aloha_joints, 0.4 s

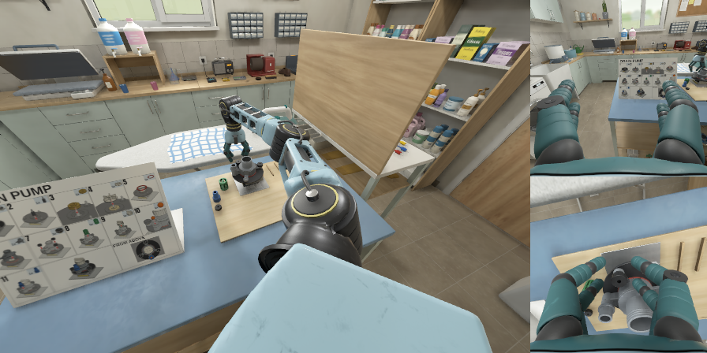R joints 66 66 -54 47 -106 94 -58, 470 -616 956, -1 1 -100, -81 -59 0, 32, tips 18 -24 131, 19 24 131, -19 28 133, -19 -30 133. L joints -7 28 63 131 109 -84 56, 372 361 1201, 78 -63 -7, -63 -77 -6, 112, tips 19 66 131, 19 -66 131, -19 -66 131, -19 66 131. Torso joints 715. Base. Head -65 42. Camera 89 -78 1421, 31 -67 -67, -91 -42 0
[-0.121, 0.484, 1.105, 2.282, 1.905, -1.470, 0.969, 1.00, 0.019, 0.066, 0.131, 0.019, -0.066, 0.131, -0.019, -0.066, 0.131, -0.019, 0.066, 0.131, 1.156, 1.152, -0.937, 0.828, -1.857, 1.647, -1.017, 0.29, 0.018, -0.024, 0.131, 0.019, 0.024, 0.131, -0.019, 0.028, 0.133, -0.019, -0.030, 0.133, 0.715, 0.000, 0.000, 0.000, -1.141, 0.736]

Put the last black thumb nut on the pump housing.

[-0.123, 0.480, 1.107, 2.284, 1.905, -1.471, 0.967, 1.00, 0.019, 0.066, 0.131, 0.019, -0.066, 0.131, -0.019, -0.066, 0.131, -0.019, 0.066, 0.131, 1.321, 1.144, -0.935, 0.824, -1.925, 1.794, -1.163, 0.30, 0.018, -0.025, 0.131, 0.019, 0.025, 0.131, -0.019, 0.025, 0.132, -0.019, -0.025, 0.132, 0.715, 0.000, 0.000, 0.000, -1.141, 0.736]
